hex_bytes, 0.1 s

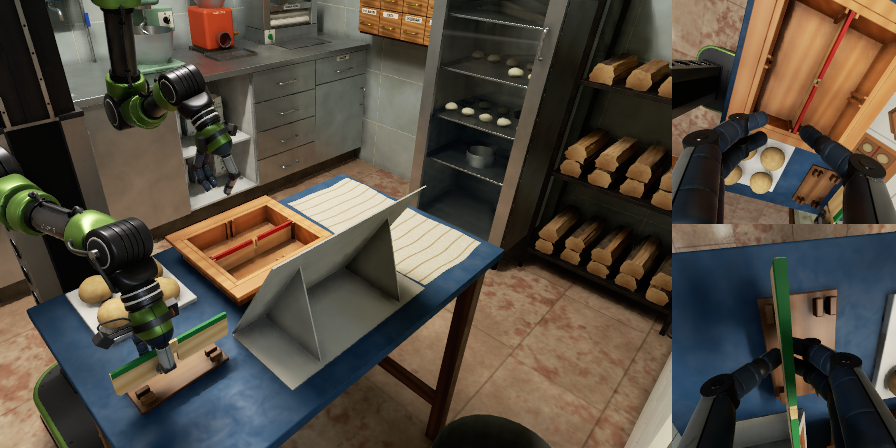R -290 657 553, -8 99 8, -69 -11 71, 0, tips 0 -9 144, 12 8 146, -12 8 146. L -257 523 962, 0 100 0, 88 0 -47, 32, tips 0 25 146, 12 -24 146, -12 -24 146. Base. Camera 731, 2 54 84, 100 -3 0

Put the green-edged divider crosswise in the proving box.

8D58087D18017D9954FFF800800800800800800800800800800800800800800800BFD800800800800800800800800800800800800
